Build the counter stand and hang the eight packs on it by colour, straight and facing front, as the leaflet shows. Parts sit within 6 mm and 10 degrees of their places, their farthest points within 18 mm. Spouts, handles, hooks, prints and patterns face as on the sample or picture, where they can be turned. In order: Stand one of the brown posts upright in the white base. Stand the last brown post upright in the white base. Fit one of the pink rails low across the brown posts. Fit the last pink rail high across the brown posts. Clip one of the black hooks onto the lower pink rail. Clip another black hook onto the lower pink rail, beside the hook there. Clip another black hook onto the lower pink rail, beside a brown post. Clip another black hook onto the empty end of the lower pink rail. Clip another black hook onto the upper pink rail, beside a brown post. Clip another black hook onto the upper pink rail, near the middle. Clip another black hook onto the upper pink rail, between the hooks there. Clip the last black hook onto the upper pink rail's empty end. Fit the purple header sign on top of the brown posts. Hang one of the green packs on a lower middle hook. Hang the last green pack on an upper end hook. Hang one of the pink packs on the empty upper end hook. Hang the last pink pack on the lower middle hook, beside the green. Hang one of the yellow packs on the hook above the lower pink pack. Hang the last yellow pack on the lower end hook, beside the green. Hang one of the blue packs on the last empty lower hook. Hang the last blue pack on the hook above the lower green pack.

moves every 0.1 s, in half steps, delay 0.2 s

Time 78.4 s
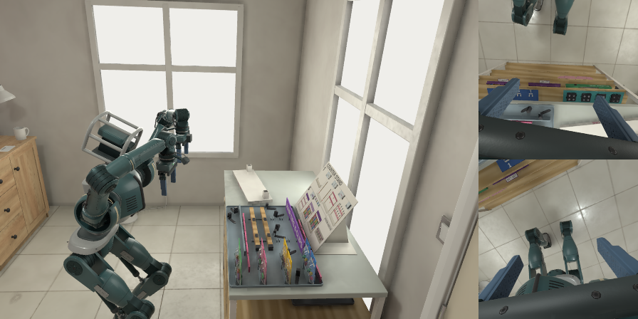C522 R429672571500600500487499401110e386636514 L435667643500600500513500599110e402636706

hold
R500498500 L500498500
R500490500e500490500 L500490500e500490500
R500480500e500478500 L500480500e500478500
R500470500e500468500 L500470500e500468500
R500464500e500462500 L500464500e500462500
R500454500e500458500 L500454500e501458498
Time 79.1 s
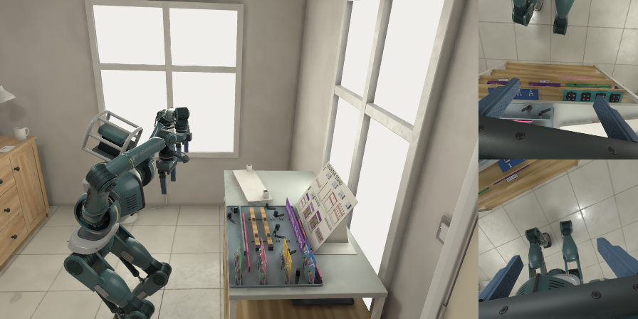C522 R429669571500600500487499401110e386632514 L435664643500600500513500599110e402632706

R500446500e501456503 L500446500e499456497
R500452500e501458503 L500452500e499458497
R500458500e500460500 L500458500e500460500
R500460500e500460500 L500460500e500460500
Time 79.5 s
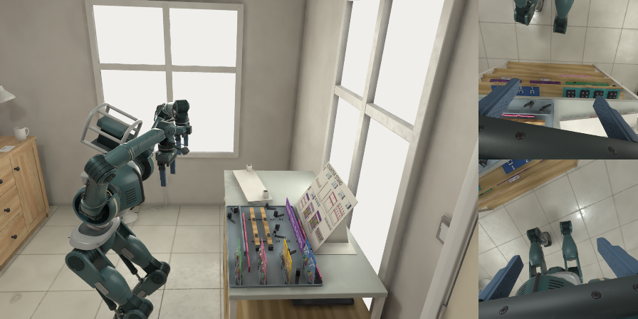C522 R429659571500600500487500401110e386623514 L435654643500600500513500599110e402623705

R500458500e500458500 L500458500e500458500
R500458500e500458500 L500458500e500458500
R500460500e500458500 L500460500e500458500
R500462500e500460500 L500462500e500460500
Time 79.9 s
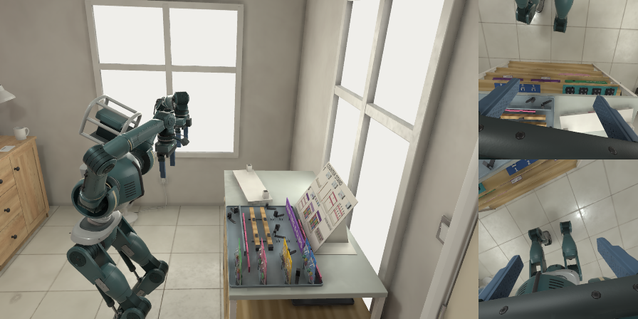C522 R429650571500600500487499401110e386614514 L435645643500600500513500599110e402614705

R500460500e500460500 L500460500e500460500
R500458500e500460500 L500458500e500460500
R500460500e500460500 L500460500e500460500
R500464500e500460500 L500464500e500460500
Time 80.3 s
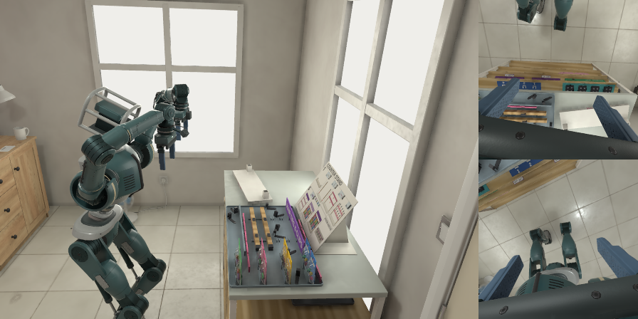C522 R429641571500600500487499401110e386605514 L435636643500600500513500599110e402605705

R500462500e500460500 L500462500e500460500
R500460500e501460498 L500460500e502460501
R500456500e500458500 L500456500e500458500
R500458500e500458500 L500458500e500458500
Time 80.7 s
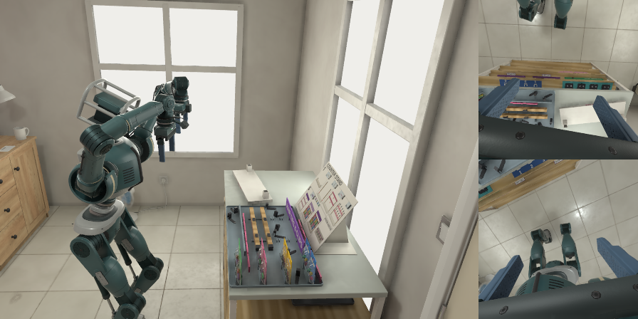C522 R429633571500600499487499401110e386597514 L435628643500600500513500599110e402596705

R500460500e500458500 L500460500e500458500
R500462500e500460500 L500462500e500460500
R500460500e500460500 L500460500e500460500
R500458500e500460500 L500458500e500460500
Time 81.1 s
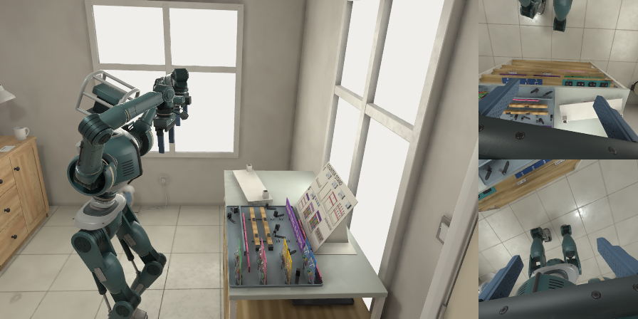C522 R429624571500600499487499401110e386588514 L435619643500600500513500599110e402588705

R500458500e500460500 L500458500e500458500
R500464500e501460498 L500464500e502460501
R500474500e501460496 L500472500e499462504
R500482500e499472497 L500482500e501472503
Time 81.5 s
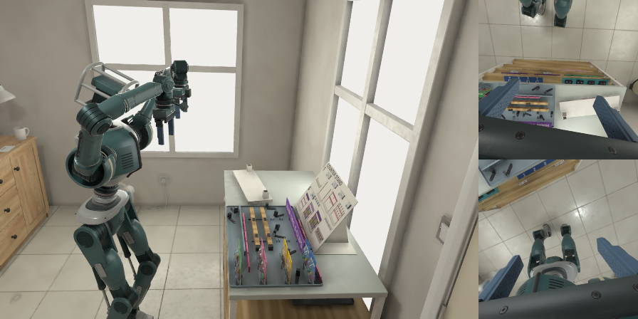C522 R429615571500600500487499401110e386579514 L435610643500600500513500599110e402579705

hold
hold
hold
hold
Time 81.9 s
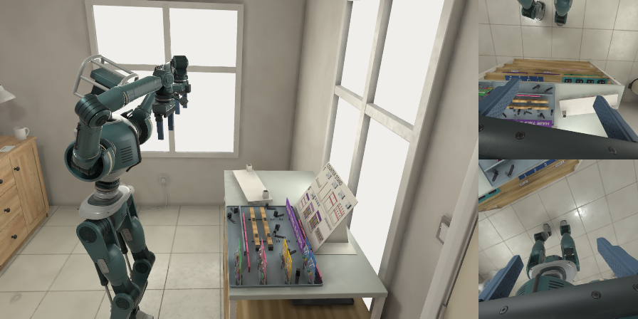C522 R429613571500600499487499401110e386576514 L435607643500600500513500599110e402575706

hold
B502499499
B510495494
B523489486
B535483479
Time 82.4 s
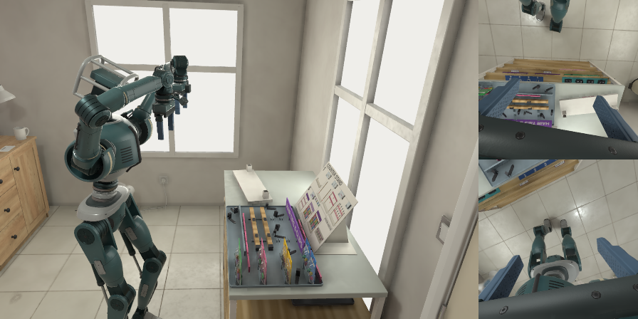C522 R429612571500600499487499401110e387576513 L435607642500600500513500599110e404575704

B545477473
B552473469
B555472467
B555472467
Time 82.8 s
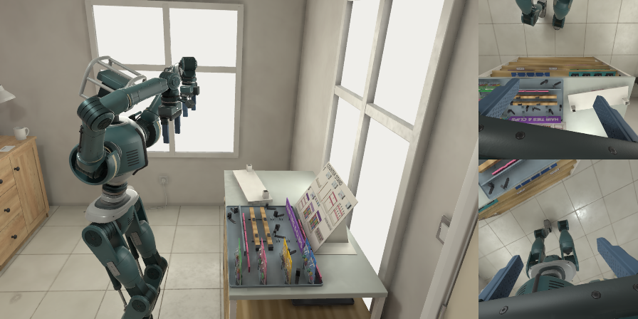C522 R441612556500600499480499402110e395576499 L452607626500600500519500598110e427575689

B552474469
B547476472
B538481477
B527486483
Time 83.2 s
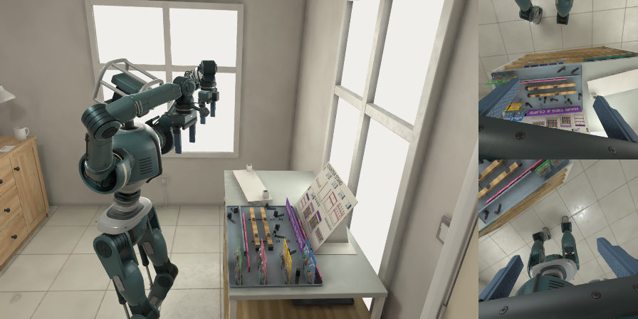C522 R457613532499600500471500404110e405576481 L474607601500600500529500596110e454575667

L495498504 B515493491
hold
hold
hold
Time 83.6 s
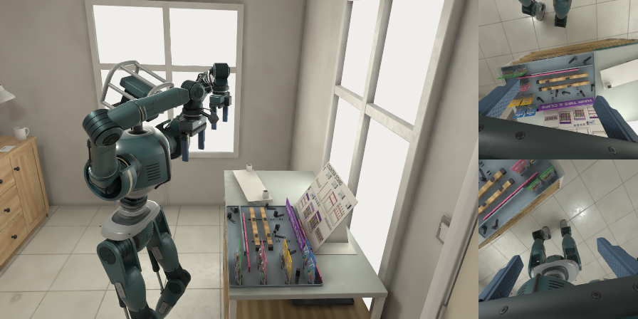C522 R463613521499600500467500406110e408576474 L483607589500600501533500594110e463575658

hold
hold
hold
hold
